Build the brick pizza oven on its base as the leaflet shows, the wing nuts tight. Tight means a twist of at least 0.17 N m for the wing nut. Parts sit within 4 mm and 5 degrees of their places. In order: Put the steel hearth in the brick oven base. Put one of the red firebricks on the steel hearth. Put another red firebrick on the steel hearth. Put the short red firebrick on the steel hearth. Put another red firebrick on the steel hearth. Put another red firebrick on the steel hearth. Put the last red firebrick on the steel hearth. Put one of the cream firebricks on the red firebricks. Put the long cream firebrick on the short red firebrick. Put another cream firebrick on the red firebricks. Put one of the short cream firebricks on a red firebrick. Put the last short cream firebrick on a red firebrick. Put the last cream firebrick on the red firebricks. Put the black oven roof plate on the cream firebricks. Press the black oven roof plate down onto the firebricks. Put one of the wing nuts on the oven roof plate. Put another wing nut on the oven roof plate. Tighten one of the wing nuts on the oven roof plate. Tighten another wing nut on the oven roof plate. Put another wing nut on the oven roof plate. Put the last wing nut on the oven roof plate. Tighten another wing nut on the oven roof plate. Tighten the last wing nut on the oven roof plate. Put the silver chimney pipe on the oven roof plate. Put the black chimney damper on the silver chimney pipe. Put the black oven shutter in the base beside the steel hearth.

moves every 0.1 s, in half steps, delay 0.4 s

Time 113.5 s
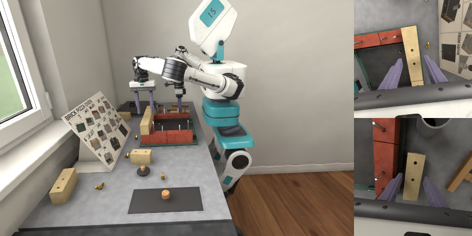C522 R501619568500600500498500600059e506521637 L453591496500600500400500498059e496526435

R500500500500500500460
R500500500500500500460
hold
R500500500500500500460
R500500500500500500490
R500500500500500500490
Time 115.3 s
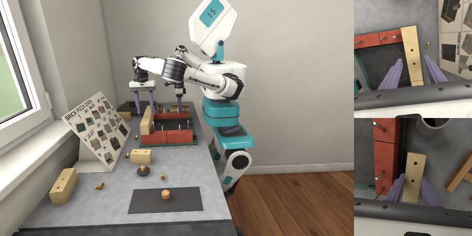C522 R501616568501600500498500600044e506520637 L453591496500600500400500498059e496526435

R437424453e483468454
R428436446e473474442
R424448444
R436464452
R452478464
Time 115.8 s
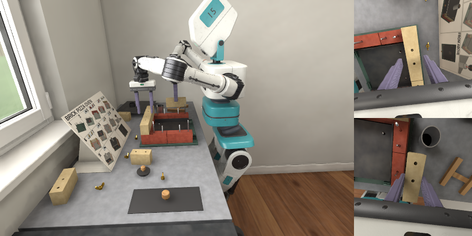C522 R493592562501600500498500600044e511511635 L453591496500600500400500498059e496526435

R471494479
R485502490
R495504497
hold
R500496500
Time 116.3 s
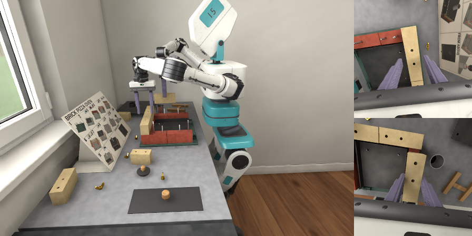C522 R476582549501600500498500600044e503507620 L453591496500600500400500498059e496526435

hold
R500496500
R500502500
R500506500
R500506500
R500506500
R500508500
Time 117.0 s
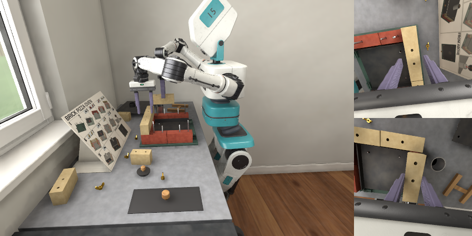C522 R475583549500600500498500600044e502508618 L453591496500600500400500498059e496526435

R500508500
R500506500
R502506501
R502506501
R501508498
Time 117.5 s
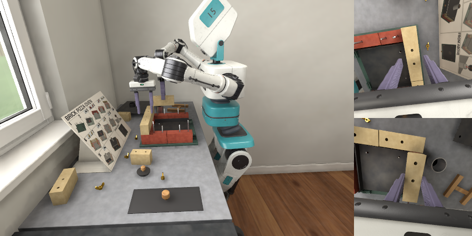C522 R475586549500600500498500600044e501509618 L453591496500600500400500498059e496526435

R501508498
R500506500
R500506500
R500506500
R500506500
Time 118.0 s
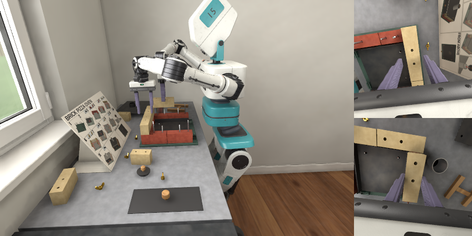C522 R475589549500600500498500600044e500510618 L453591496500600500400500498059e496526435

R500506500
R502504501
hold
hold
R501508498
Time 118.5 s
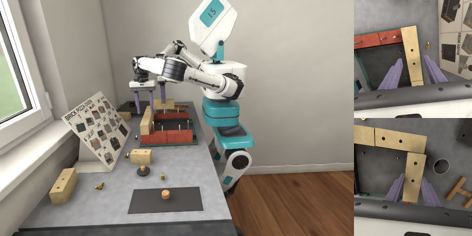C522 R475592549500600500498500600044e500511618 L453591496500600500400500498059e496526435

R501522498
R500534500e492506494
R500536500
R500526500
R500516500502500501515
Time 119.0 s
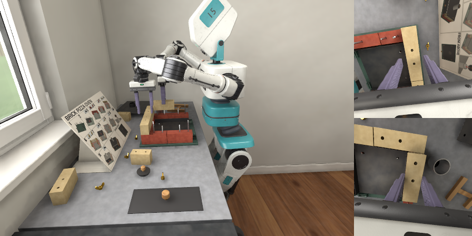C522 R475594549500600500498500600044e499512618 L453591496500600500400500498059e496526435

hold
hold
hold
hold
hold
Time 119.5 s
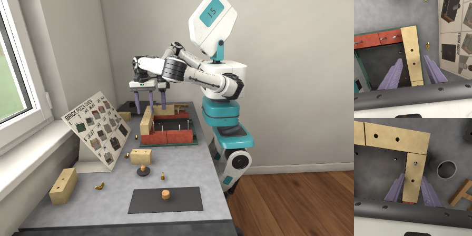C522 R474603549500600500498500600044e497514617 L453591496500600500400500498059e496526435

hold
hold
R500488500 L500498490500494500500
R500474500 L501498478500484500500
R500462500 L502496460500470500500e520492472
R500456500 L501496440500458500500e528492461
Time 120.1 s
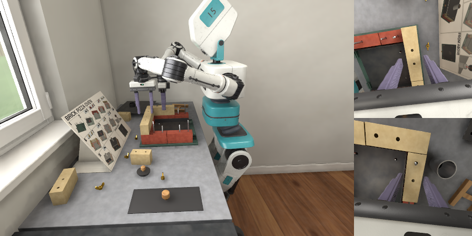C522 R475603549500600500498499600059e497514617 L453591496500600500400500498059e496526435

R500460500 L501494422500446500500e534498448
R500470500 L502494411500438500500e539502444
R501484498 L501500405500434500500e542506444
L502510404500432500500e542510447
L502520404500432500500e543514450
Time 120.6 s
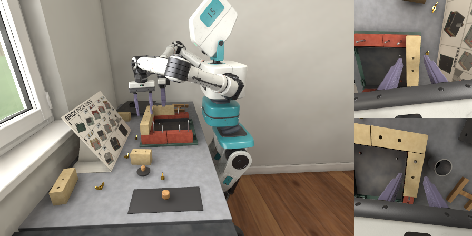C522 R475595549500600500498500600059e499511618 L453590488500600500403500476059e500525429

L502530404500432500500e541520453
L503540406498434499500e536524459
L502548411498438499500e534524465
L500544427500448500500
L500538444500458500500
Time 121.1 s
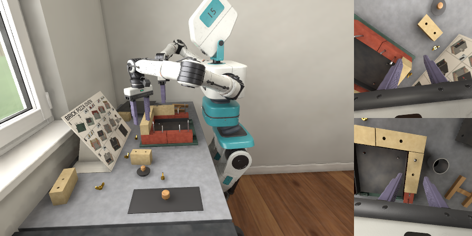C522 R475591549500600500498500600059e500510618 L454592462500600501436500423059e512527414

L499528463500474500500
L501520478498486499500
L501510491
hold
hold
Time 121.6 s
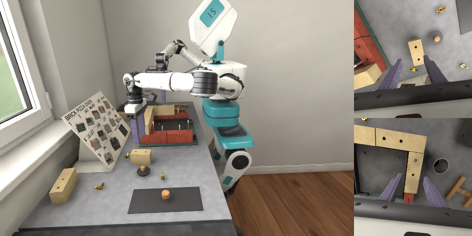C522 R475591549500600501498499600059e500510618 L454603440500600501485501401059e521534404

hold
hold
hold
L497498500
hold
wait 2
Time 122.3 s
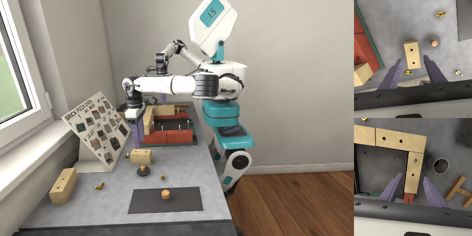C522 R475591549500600501498499600059e500510618 L455606437500600500491500400059e521535404

L502512501
L502524501
L502538501
L502548501
L500548500500500503500
L500540500e498508499
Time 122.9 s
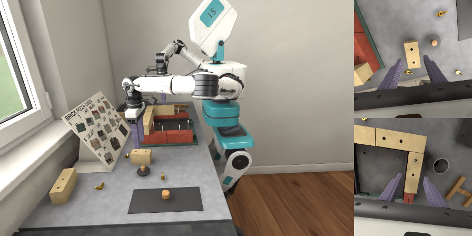C522 R475591549500600501498499600059e500510618 L454607437500600500491500400059e521535404

L500526500
L499514502
L500506500
hold
L500500500500500500460
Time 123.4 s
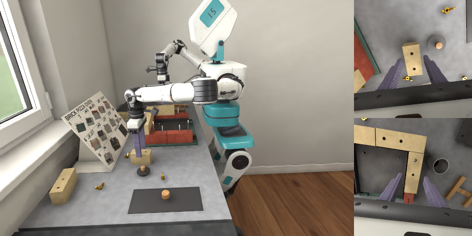C522 R475591549500600501498499600059e500510618 L455618438500600500491500400059e521539403

L500500500500500500460
L500500500500498500460
hold
L500500500500500500460
L500500500500500500490
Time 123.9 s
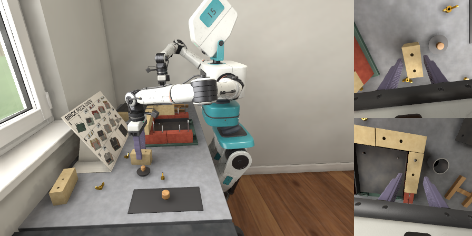C522 R475591549500600501498499600059e500510618 L454620438499600500491500400059e520539403

L500500500500500500490
L500500500500500500490
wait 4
L502488501500504500500
L505476503500510500500
L511456512500524500500
L522440521500538500500
L532434527500554500500
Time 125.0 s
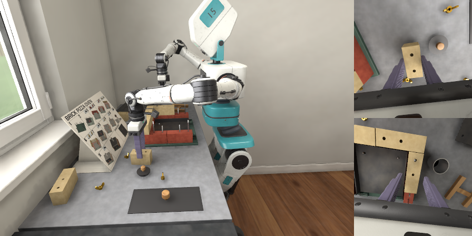C522 R475591549500600501498499600059e500510618 L455620438500600500491500400044e520539403

L540432533500566500500e518478495
L542432537500572500500e517476497
L544432538500574500500e513480499
L545434537500576500500e509482501
L545436537500576500500e508480503
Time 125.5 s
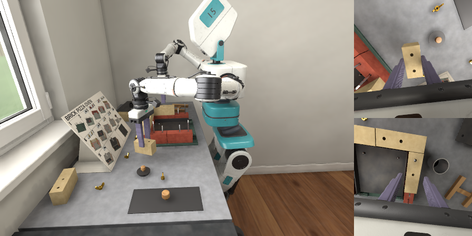C522 R475591549500600501498499600059e500510618 L460607442500600500457500410044e523536402

L544436538501574498500
L544438538500574497500
L544450538498576499500
L544464538500576500500
L545478537500576500500e499490504
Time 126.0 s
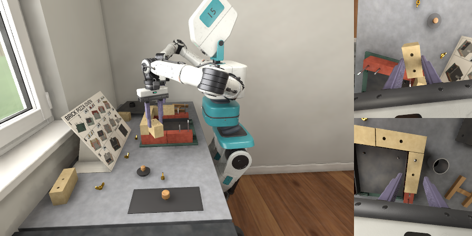C522 R475591549500600501498499600059e500510618 L473589453499600500408499461044e527531402

L543490536500576500500e500492503
L542498537501574498500e499494502
L544500538501574498500
L544500538500576500500
L545502537500576500500
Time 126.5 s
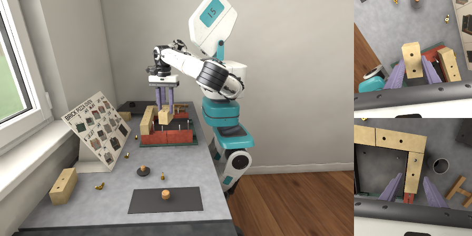C522 R475591549500600501498499600059e500510618 L485579463499600499406500533044e527527403

L543504536501574498500e489494509
L542504534501572498500e488492511
L537506531500562500500e485496511
L529510525500548500500e486498510
L518512515501532498500
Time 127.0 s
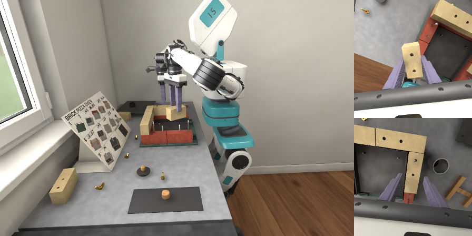C522 R475591549500600501498499600059e500510618 L497580473499600500451500587044e525526405

L510510510501518498500
hold
hold
L500498500500500500500
hold
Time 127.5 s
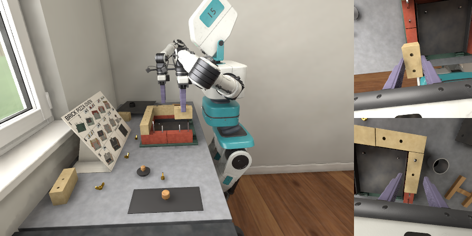C522 R475591549500600501498499600059e500510618 L505583480500600500496500600044e521525407

hold
L500500500
L500504500
L500506500
L500506500498498499500
L500506500
L499508502500500500500
L500510500
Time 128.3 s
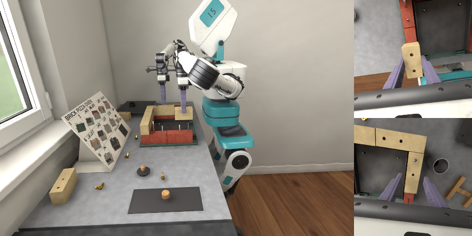C522 R475591549500600501498499600059e500510618 L505584480500600500498500600044e520526407

L501508498
L500508500
L500508500
L500508500
L500508500
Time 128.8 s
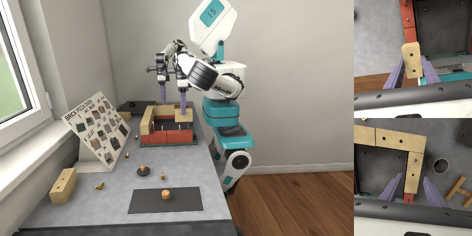C522 R475591549500600501498499600059e500510618 L505587480500600500497500600044e520527407

L500508500
L500508500
L500508500
L502508501
L502508501
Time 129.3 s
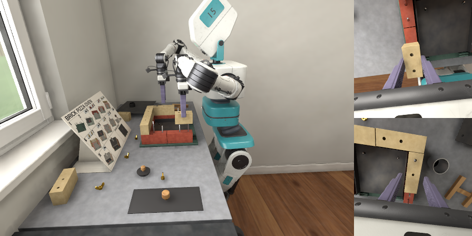C522 R475591549500600501498499600059e500510618 L505590480500600500497500600044e519529407

L500508500
L500504500
hold
hold
L500510500
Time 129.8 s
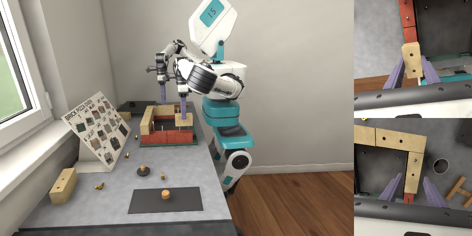C522 R475591549500600501498499600059e500510618 L505593480500600500497500600044e519530407

L500524500e498506499
L500534500e496508502
L500536500e496514499
L500526500e496512499
L500516500500500500515e498504499
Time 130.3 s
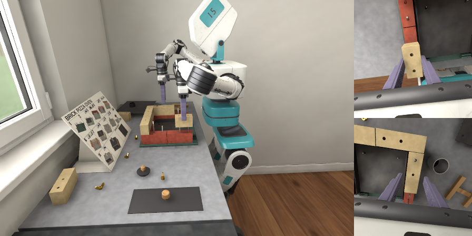C522 R475591549500600501498499600059e500510618 L505595480500600500497500600044e519531407

hold
hold
hold
hold
hold
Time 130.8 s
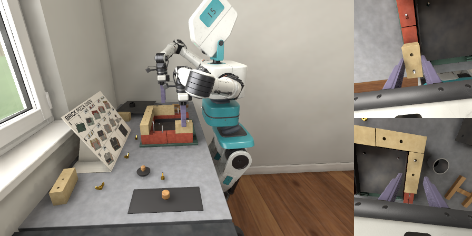C522 R475591549500600501498499600059e500510618 L505603480500600500497500600044e518533407

hold
hold
R487502505499500502500 L500486500
R470504508499500504500 L500472500
R445508515500502507500 L500460500
R423512522500504510500 L500454500
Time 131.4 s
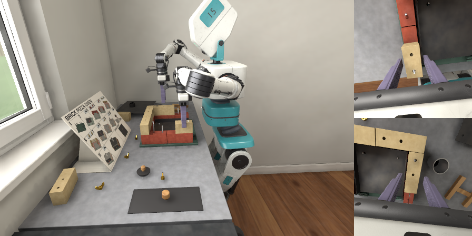C522 R475591549500600501498499600059e500510618 L505603480501600500497500600059e518533407

R402516528500506514500 L500458500
R386518532498508516500e486516495 L500468500
R381518533500508517500 L499484502
R379516532502506518500
R379518532502506518500 L500500500
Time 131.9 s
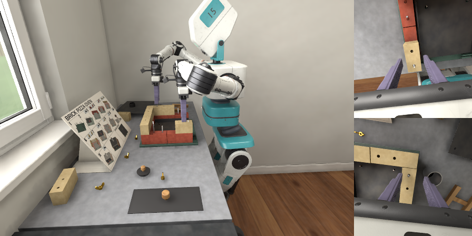C522 R461593553494600500500500600059e498512619 L505594480500600500497500600059e519530407

R380518535502506518500
R381518533502506518500
R385518531501506516500
R401520526501506516500
R422522521502506514500
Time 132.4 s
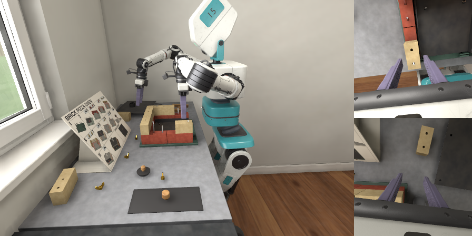C522 R428598562479598502507500600059e493519616 L505591481500600500497500600059e519529407

R449518513
R471514506501500506500
R486508502499500504500
hold
hold
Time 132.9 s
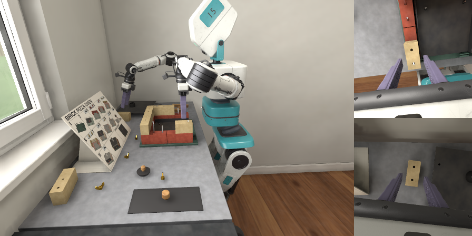C522 R402604569468595505512499599059e486529608 L505591481500600500497500600059e519529407

hold
R501510498
R501522498
R501536498
R501546498e497514498
R500546500
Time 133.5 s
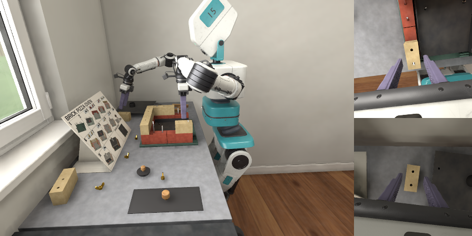C522 R399605570466594504513500599059e485531606 L505591481501600500497500600059e519529407

R500538500
R500526500
R500514500
R500506500
hold
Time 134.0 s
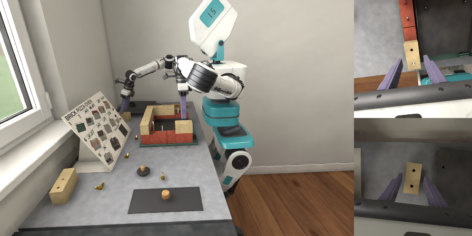C522 R399615569466594504513500599059e484535606 L505591480501600500497500600059e519529407

hold
R500500500500500500460
R500500500500500500460
R500500500500500500460
R500500500500500500460
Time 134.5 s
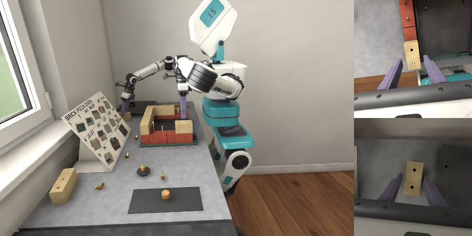C522 R399619569466594504513500599059e484537606 L505591481501600500497500600059e519529407

R500500500500500500490
R500500500500500500490
R500500500500500500490
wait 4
R504490498500496500500
R510476497500490500500
R522458493499478502500
R538446488499464502500
R557436482500446500500
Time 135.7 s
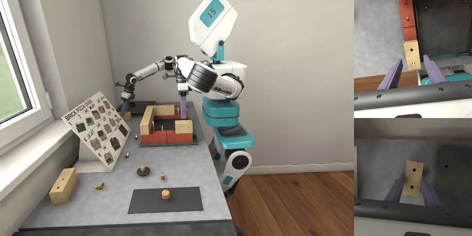C522 R400619569466594504512500599043e484537606 L505591481501600500497500600059e519529407

R571434479500434500500
R578436477500428500500
R582440477500426500500
R582440477500424500500e534490549
R584440478500424497500e530492538
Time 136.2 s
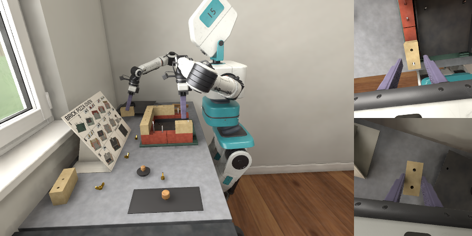C522 R410606566466594492477500597044e489530616 L505591481501600500497500600059e519529407

R585440477500424497500e524496529
R587440478500424500500e518498523
R585444480500424500500e512496514
R587452481498424499500e509498509
R586466482498424499500e502502504
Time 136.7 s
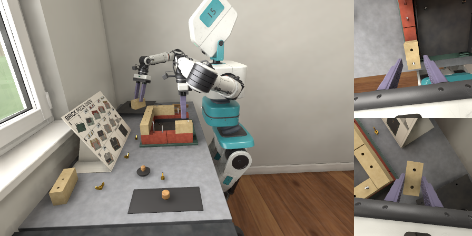C522 R432591561480594473419500559044e499526632 L505591481501600500497500600059e519529407

R588478483500424500500e497504500
R588488483501424498500e493506495
R586496485500424497500e490506490
R585500487500424497500e488506489
R587500488498424499500e484506484
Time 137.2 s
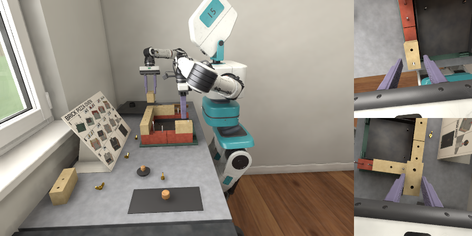C522 R456579556502594466400499491044e502526636 L505591481501600500497500600059e519529407

R587500488500424500500e483502478
R583500490501426498500e481500475
R580500490501426498500e479498468
R576502490500428497500e479498468
R566506493500438497500e482498470
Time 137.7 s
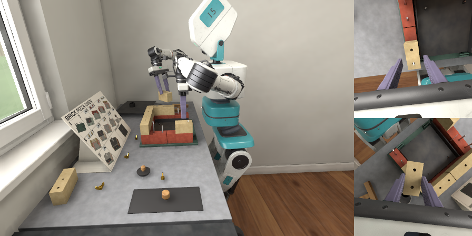C522 R480579552524594476432499427044e499528633 L505591481501600500497500600059e519529407

R551510494500452500500
R534510497500468500500
R518508498498484499500
R506504499498494499500
R500500500
